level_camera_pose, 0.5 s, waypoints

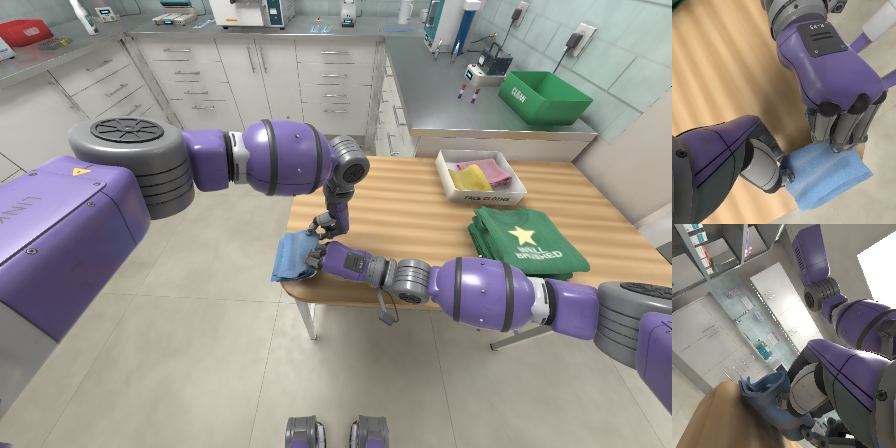R -57 457 250, -68 61 41, -67 -75 0, 0, tips 14 39 123, 16 58 124, 7 44 63, -11 43 56. L -56 458 329, -74 67 0, -67 -74 0, 0, tips 16 -37 124, 16 -56 124, 7 -45 63, -10 -44 56. Base. Head 0 52. Camera 1311, 0 78 62, 100 0 0
R486614312432561541433425500000t500500500i500500500m500500500r500500500 L486614332426567500433426500000t500500500i500500500m500500500r500500500 B500500500 E500500

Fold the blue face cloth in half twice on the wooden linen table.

R494616312t502511496i502488495m500500501 L494616332426567500433426500000t501487495i502513495m500500501
